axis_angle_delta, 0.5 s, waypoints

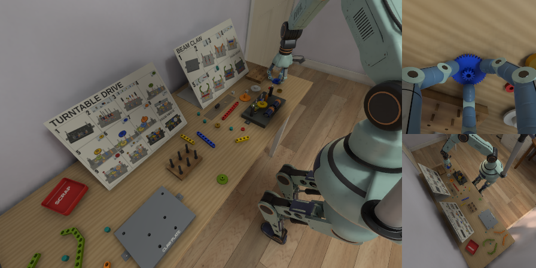R 387 -366 739, 0 0 -100, 9 100 0, 34, tips 0 -24 146, 22 12 146, -22 13 146. Base. Camera 95 562 1355, 46 -46 -76, -76 -65 -6

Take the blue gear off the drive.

position: 0.0 0.0 0.0; rotation: -0.06 -0.02 1.00 0.6; gripper: 4.2; thumb: 0.0 -0.5 0.1; index: 0.2 0.2 0.0; middle: -0.3 0.2 0.0
base: 0.0 0.0 0.0
